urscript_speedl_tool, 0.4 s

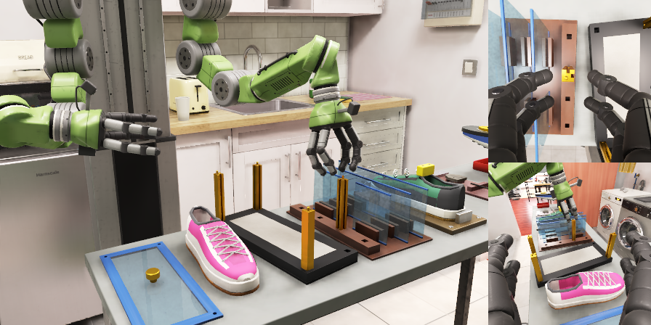R -186 173 855, 96 16 24, 25 0 -97, 126, tips 18 -74 147, 18 74 147, -18 74 147, -18 -74 147. L 203 280 952, 13 96 -24, -87 0 -49, 39, tips 19 28 146, 18 -27 146, -18 -27 147, -18 27 146. Base. Camera 448, -1 27 96, 100 2 0

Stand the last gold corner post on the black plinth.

speedl(in_tool([0.000, 0.000, 0.000, 0.00, 0.00, 0.00]), a=5) # right
rq_move(0) # right
set_thumb([0.000, 0.000, 0.000]) # right
set_index([0.000, 0.000, 0.000]) # right
set_middle([0.000, 0.000, 0.000]) # right
set_ring([0.000, 0.000, 0.000]) # right
speedl(in_tool([-0.003, -0.001, 0.000, -0.01, 0.00, 0.00]), a=5) # left
rq_move(175) # left
set_thumb([0.000, 0.000, 0.000]) # left
set_index([0.000, 0.000, 0.000]) # left
set_middle([0.000, 0.000, 0.000]) # left
set_ring([0.000, 0.000, 0.000]) # left
set_base([0.000, 0.000, 0.000])
